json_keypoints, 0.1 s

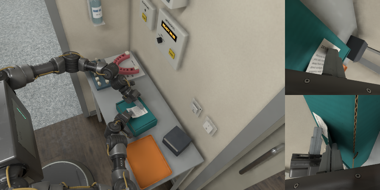R 623 24 93, 72 52 -45, -50 -6 -86, 0. L 704 40 85, 42 -61 -67, 38 -55 75, 0. Base. Camera 354 -543 1122, 31 51 -80, 89 -45 5
{"right": {"points": [536.4, -38.9, 147.2, 628.0, 24.5, 101.3, 617.8, 23.3, 83.9]}, "left": {"points": [652.8, 113.8, 164.9, 707.5, 34.6, 92.5, 699.9, 45.6, 77.5]}, "base": [0.0, 0.0, 0.000]}

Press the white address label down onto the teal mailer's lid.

{"right": {"points": [536.3, -38.7, 146.7, 630.6, 24.8, 105.5, 615.6, 22.9, 79.3]}, "left": {"points": [653.7, 114.2, 163.4, 708.4, 35.3, 90.7, 700.7, 46.3, 75.7]}}
